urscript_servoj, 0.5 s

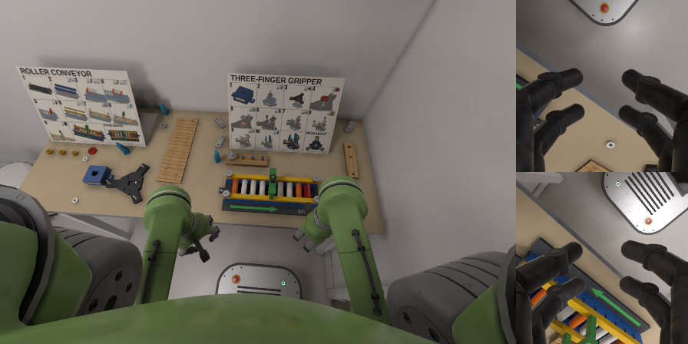R joints -20 -68 70 111 61 -149 -57, 251 -134 165, 0 1 -100, -74 68 1, 33, tips 18 -24 147, 18 25 146, -18 24 146, -18 -24 146. L joints -7 -63 48 129 61 -149 17, 214 180 150, 1 0 -100, -63 78 -1, 33, tips 18 24 147, 18 -25 147, -18 -24 147, -18 24 146. Torso joints 754. Base. Camera 93 5 802, 47 4 -88, 8 -100 0
servoj([-0.3455, -1.1807, 1.2213, 1.9344, 1.0699, -2.5962, -0.9883]) # right
rq_move(189) # right
set_thumb([0.018, -0.024, 0.147]) # right
set_index([0.018, 0.025, 0.146]) # right
set_middle([-0.018, 0.024, 0.146]) # right
set_ring([-0.018, -0.024, 0.146]) # right
servoj([-0.1206, -1.1014, 0.8311, 2.2516, 1.0691, -2.6009, 0.3000]) # left
rq_move(189) # left
set_thumb([0.018, 0.024, 0.147]) # left
set_index([0.018, -0.025, 0.147]) # left
set_middle([-0.018, -0.024, 0.147]) # left
set_ring([-0.018, 0.024, 0.146]) # left
set_torso([0.754])
set_base([0.000, 0.000, 0.0000])

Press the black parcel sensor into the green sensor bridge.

servoj([-0.1292, -1.1450, 0.9310, 2.1960, 1.0864, -2.6289, -1.0484]) # right
set_ring([-0.018, -0.023, 0.147]) # right
servoj([-0.1234, -1.1320, 0.8748, 2.2366, 1.0641, -2.5959, 0.2982]) # left
set_index([0.018, -0.024, 0.147]) # left
set_torso([0.750])
